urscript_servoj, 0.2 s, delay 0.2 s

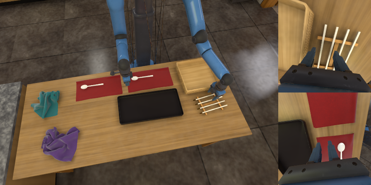R joints 3 -1 111 0 -110 -94, 422 -232 92, 0 0 -100, -100 -3 0, 24. L joints 16 39 46 0 -85 -99, 625 368 50, 0 0 -100, 99 12 0, 59. Torso joints 759. Base. Camera 1021 -232 1121, -44 6 -90, 18 98 -2
servoj([0.0482, -0.0159, 1.9416, 0.0018, -1.9255, -1.6455]) # right
rq_move(190) # right
servoj([0.2732, 0.6720, 0.7996, 0.0002, -1.4763, -1.7287]) # left
rq_move(96) # left
set_torso([0.759])
set_base([0.000, 0.000, 0.0000])

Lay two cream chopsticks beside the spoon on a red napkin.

servoj([0.2753, 0.7251, 0.6247, 0.0001, -1.3532, -1.7307]) # left
set_base([0.000, 0.000, -0.0001])
